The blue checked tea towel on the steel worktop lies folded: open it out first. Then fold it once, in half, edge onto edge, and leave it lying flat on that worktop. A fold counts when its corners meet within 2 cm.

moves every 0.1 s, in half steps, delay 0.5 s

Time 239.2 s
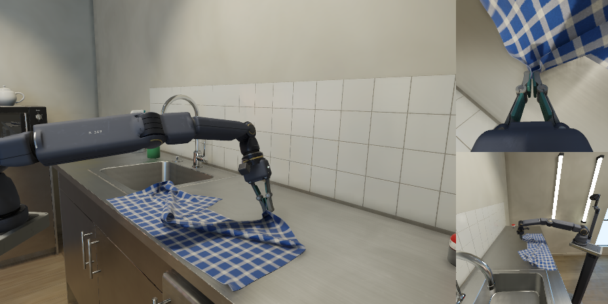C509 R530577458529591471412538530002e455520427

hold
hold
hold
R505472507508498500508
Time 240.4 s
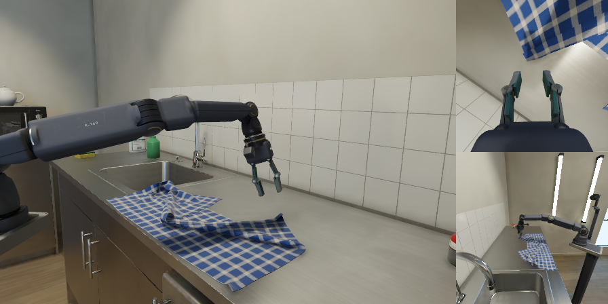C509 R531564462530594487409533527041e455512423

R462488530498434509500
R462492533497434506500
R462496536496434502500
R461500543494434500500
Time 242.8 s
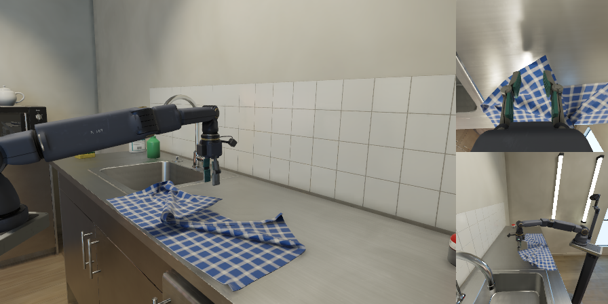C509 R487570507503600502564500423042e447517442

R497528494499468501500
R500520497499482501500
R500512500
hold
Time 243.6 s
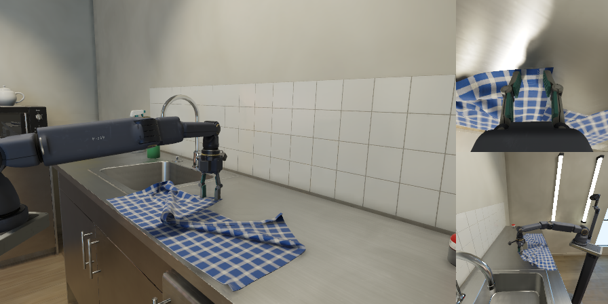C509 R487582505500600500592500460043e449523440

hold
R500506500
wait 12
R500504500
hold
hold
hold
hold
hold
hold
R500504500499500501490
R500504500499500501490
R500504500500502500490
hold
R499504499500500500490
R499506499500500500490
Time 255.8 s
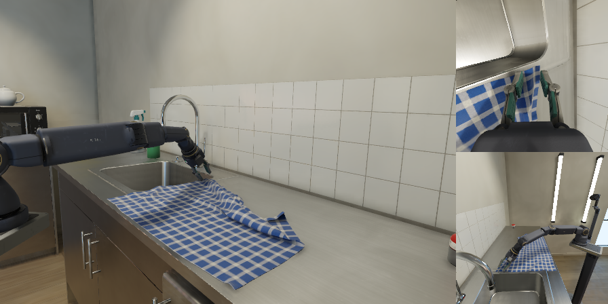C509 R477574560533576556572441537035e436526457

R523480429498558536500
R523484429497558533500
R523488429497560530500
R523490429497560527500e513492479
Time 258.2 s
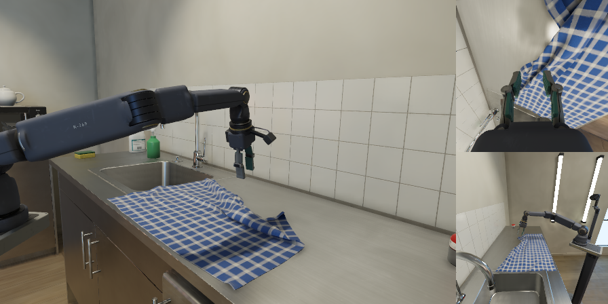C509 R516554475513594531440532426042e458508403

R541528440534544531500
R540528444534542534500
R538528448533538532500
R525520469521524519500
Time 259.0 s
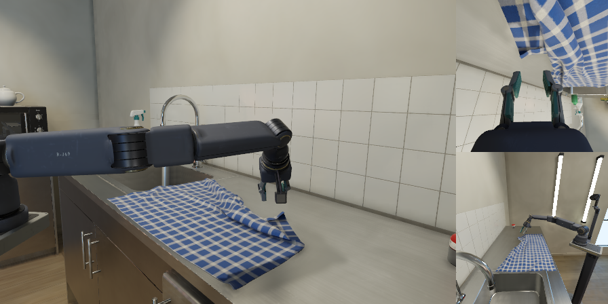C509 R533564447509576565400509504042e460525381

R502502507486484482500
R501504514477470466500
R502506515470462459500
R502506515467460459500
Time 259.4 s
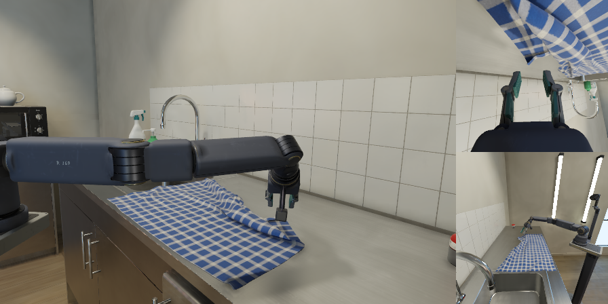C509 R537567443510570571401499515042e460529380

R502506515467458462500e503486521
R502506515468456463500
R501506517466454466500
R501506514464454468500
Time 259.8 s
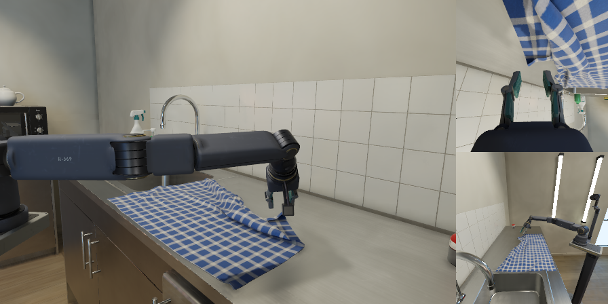C509 R537567445512577563402517498042e460527382

R501508514464454471500
R502508515465454474500
R502506515465452476500
R502506515462452479500
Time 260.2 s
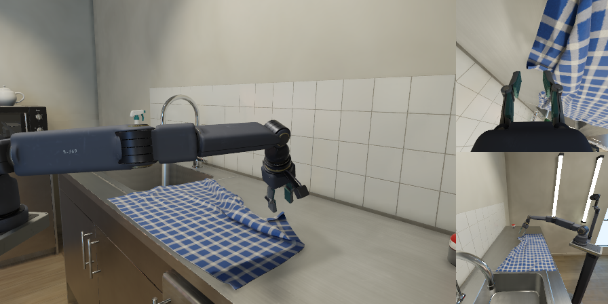C509 R537569448518586547417539460042e461523387

R502508515461452481500
R501508517461450484500e498504547
R502508515461450486500
R502508515463454488500
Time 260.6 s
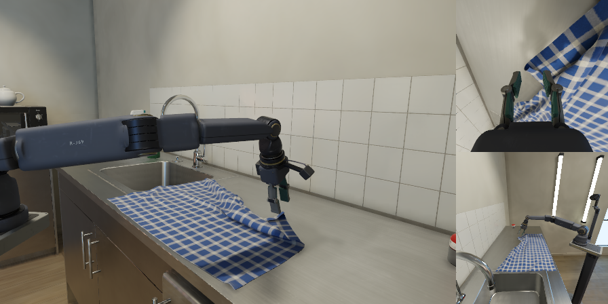C509 R538570452524592530448538424042e461519394

R502504510474470493500
hold
hold
hold
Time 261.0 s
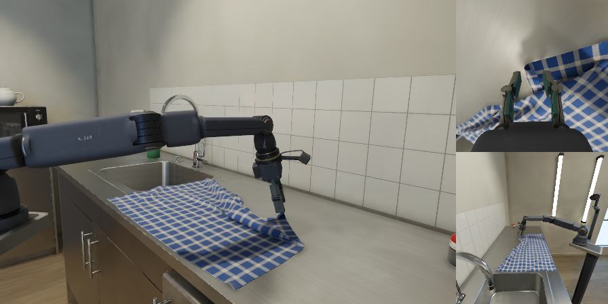C509 R538572455529595512487516402042e460518405

R499516501500500497500
R497532503
R499534501500500497500
R500528500498500496500
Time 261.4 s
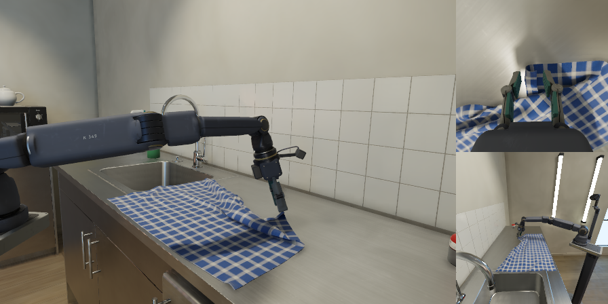C509 R538573457532595502505501400042e459519413

R499522501
R500516503500502497500
R499508513
R498502523500500500500
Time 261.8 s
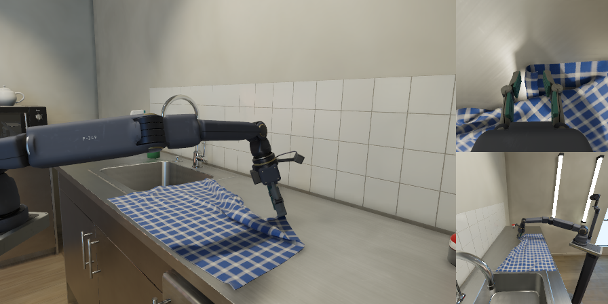C509 R538577457533594502505501400042e460520411

R497500527
R499500526
R499500516
R500500506
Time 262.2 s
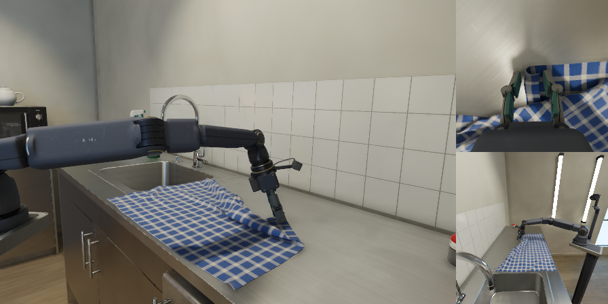C509 R538582458535594501504500400042e460521410

hold
hold
R500500500500500500460
R500500500500500500460
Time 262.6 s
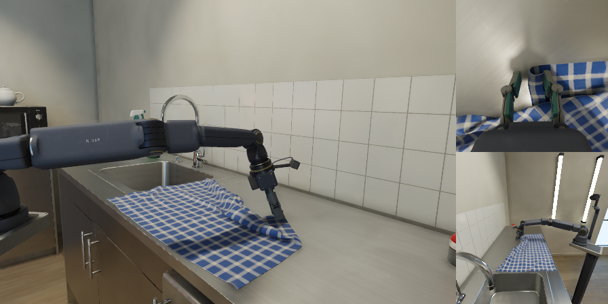C509 R538582463535594501505500400042e459523416

R500500500500500500460
hold
hold
R500500500500500500465
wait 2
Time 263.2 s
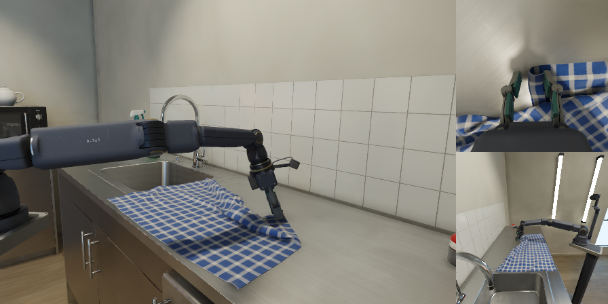C509 R538582464535594501505500400042e459523417

hold
hold
hold
hold
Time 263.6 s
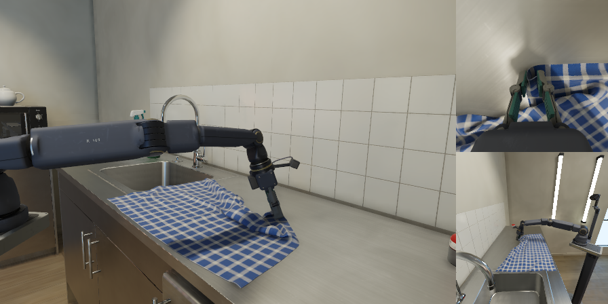C509 R538581464535594501505500400015e459523417

hold
hold
R500500500500500500540
R500500500500500500540
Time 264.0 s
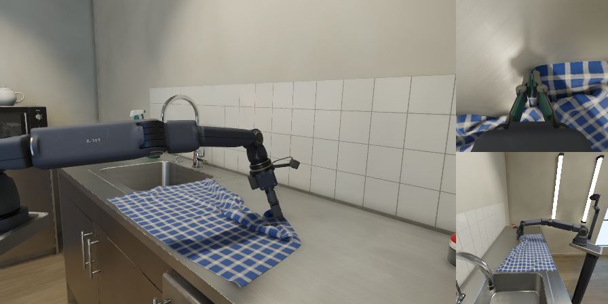C509 R538582464535594501505500400002e459523417

R500500500500500500540
R500500500500500500540
R500500500500500500540
R500500500500500500538
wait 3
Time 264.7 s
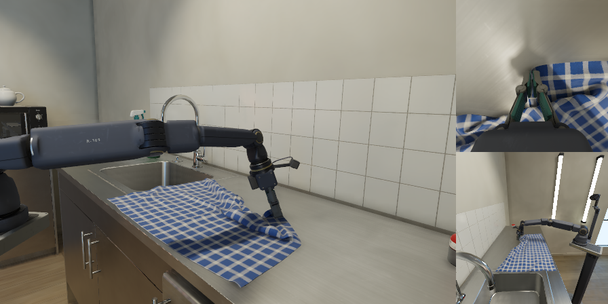C509 R538582464535594501505500400003e459523417

hold
hold
hold
hold
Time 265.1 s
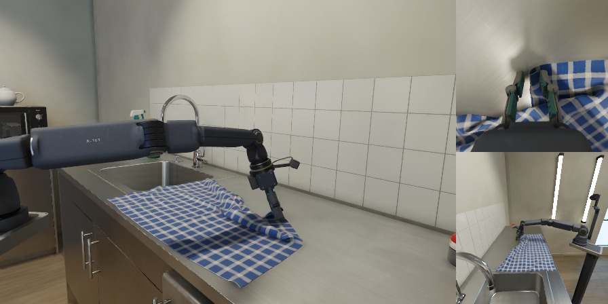C509 R538582464535594501505500400035e459523417

hold
R503496497516498501500
R505492491531496501496e513498426
R506490487536496502500e513504417
R507492490536496502493e507510426
R507492490536498502500e504516433
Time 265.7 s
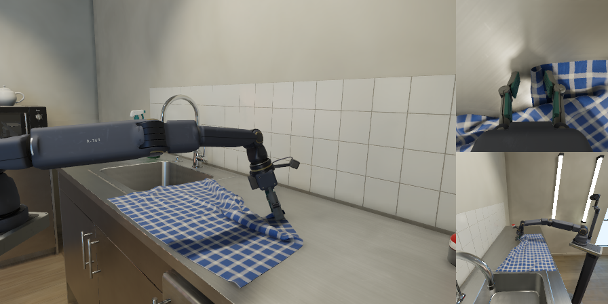C509 R538582464535594501505500400048e459523417

R505492488536498505500
R504494487536498505492
R502496489536498505495
R502496489534498507500
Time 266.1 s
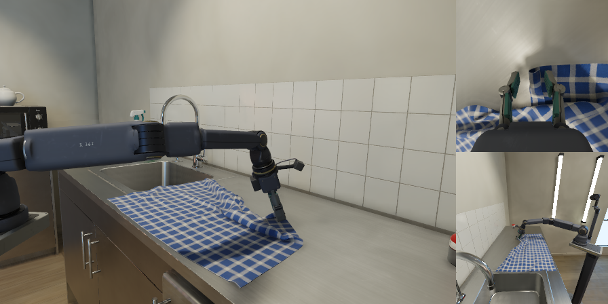C509 R539580462534591522507521403048e461523405

R502498489534498507497
R502500489534498507500
R502502489534498507500
R504504490536496505500
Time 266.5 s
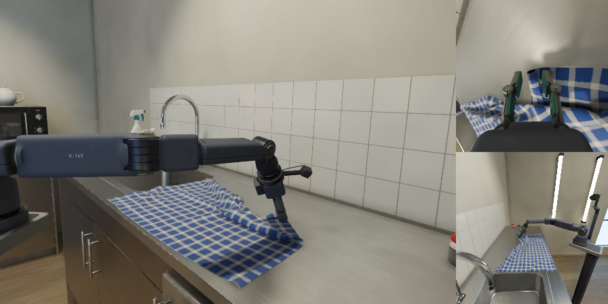C509 R540578460531584544507544410038e461527392

R504504490533496505500
R500502494520498505500
R500502500507500501497
hold
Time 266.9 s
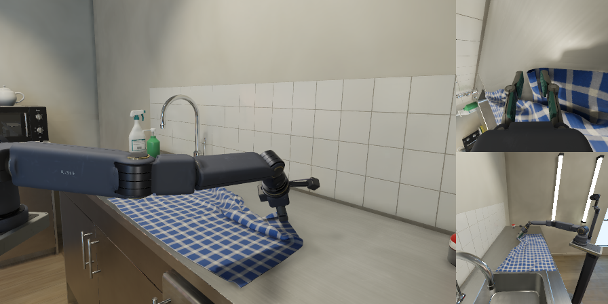C509 R540578457525569568505569428033e460536383

R500502500
hold
hold
hold
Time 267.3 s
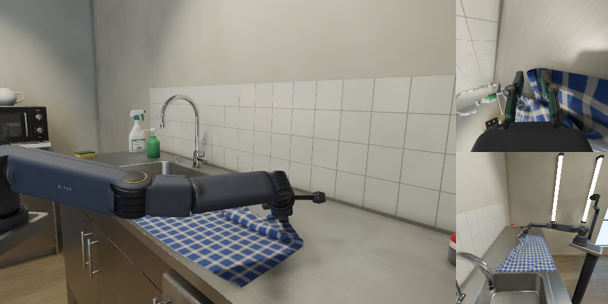C509 R541578455522555580504582443032e459544381

hold
R503502506
R506502511
hold
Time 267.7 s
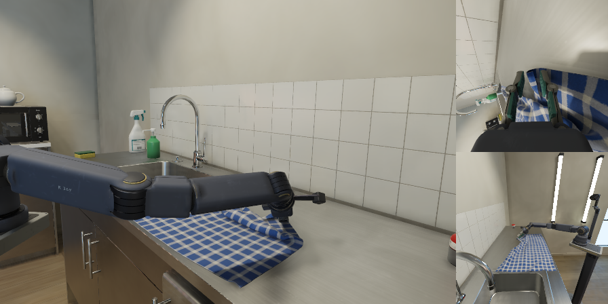C509 R541578455522555580504582443029e459544381

hold
hold
hold
hold
R507500501
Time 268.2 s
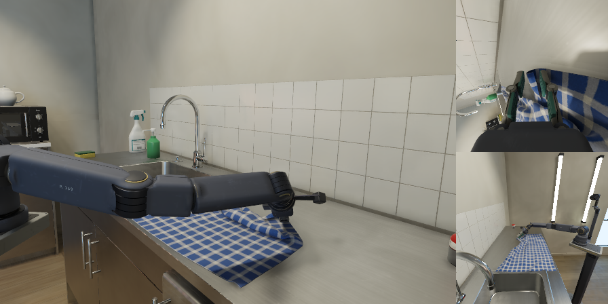C509 R541578456522555580504582443029e459544383

R511498502
R508498510
R504498514
R501498517
R499500516
R500500508
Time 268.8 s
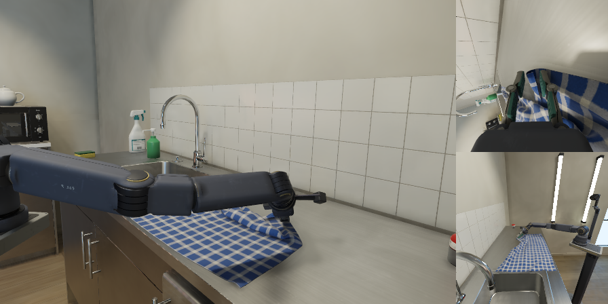C509 R542578457522555580504582443029e460544385

hold
hold
R499496504
R499492507500500500490
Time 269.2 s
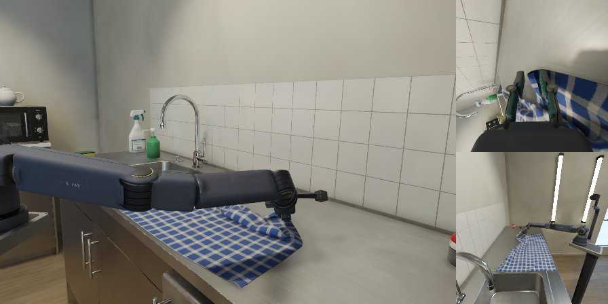C509 R543578459522555580504582443029e460543388

hold
hold
hold
hold
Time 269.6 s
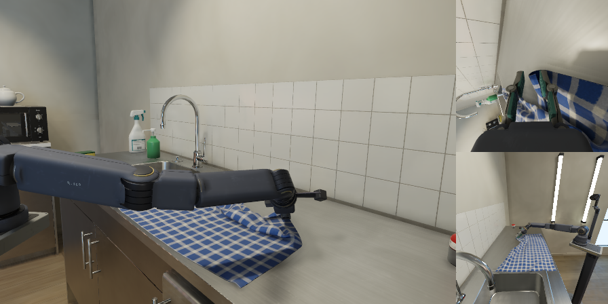C509 R543578461522555580504582443029e460543389

hold
R500500500500500500481
hold
hold
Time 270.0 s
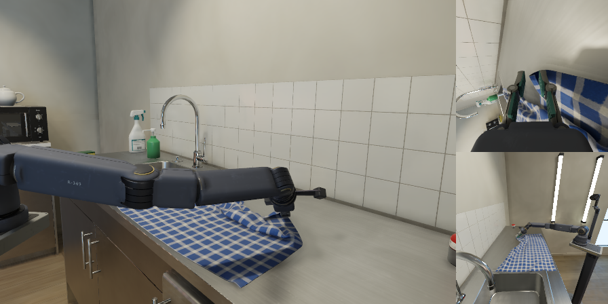C509 R543577461522555580504582443023e460543389

hold
hold
hold
hold
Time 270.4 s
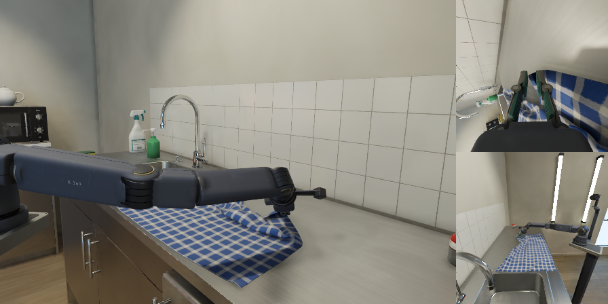C509 R543577461522555580504582443013e460543389

hold
R498480514490506496500e499488489
R497462527480512493500
R501464528475516491500
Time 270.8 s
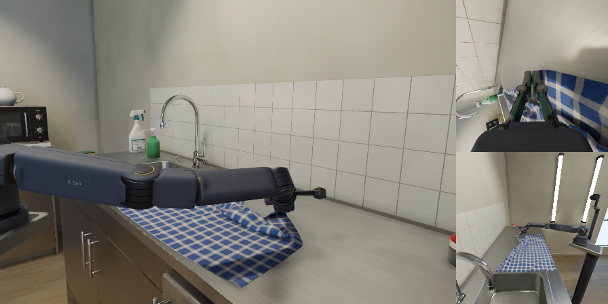C509 R543577461522555580504582443002e460543389

R505476521474516493500
R509488517474518496500
R513496512474520496500
R516498509476522494500
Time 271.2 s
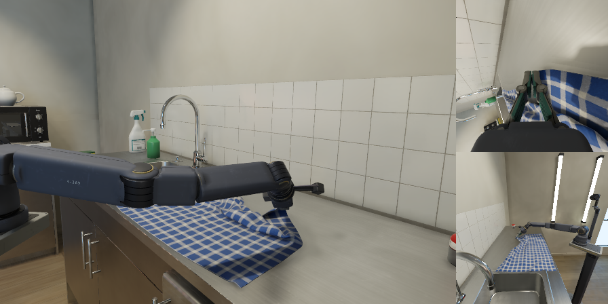C509 R543574464526559577504579438002e460542388

R519500503477524496500
R521504500479524497500
R520504499481522497500
R511500499489514498500
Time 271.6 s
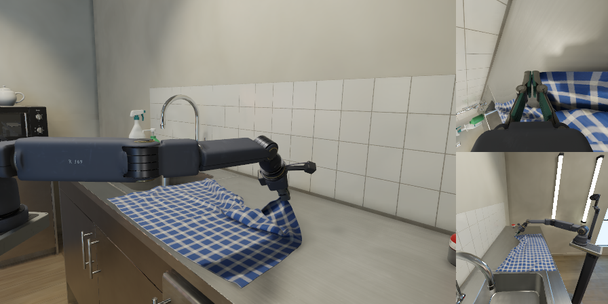C509 R544570468538571560498565424002e461530391

R504500501
hold
hold
hold
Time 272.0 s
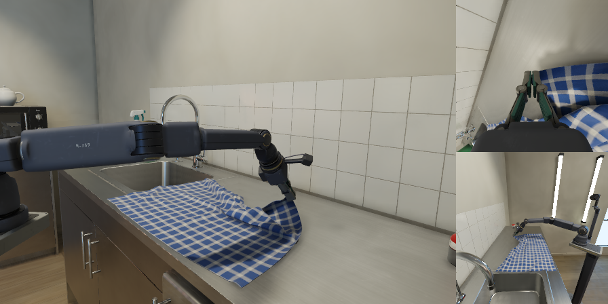C509 R548570469549578539486551415002e461523400

hold
R519496493504512496500
R540494488511526491500
R546492485515530489500
R543492482517528491500
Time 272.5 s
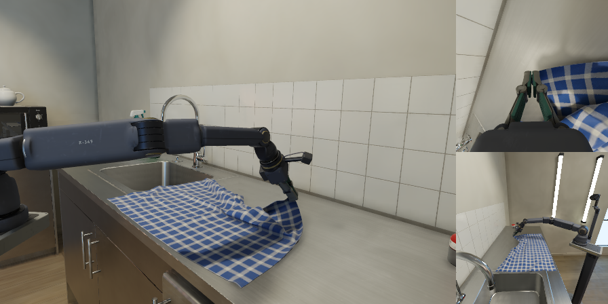C509 R550570469551579534482549414002e461522405

R539492481517528491500
R534492477518528492500e501510496
R530492473521526492500
R530492470521526492500
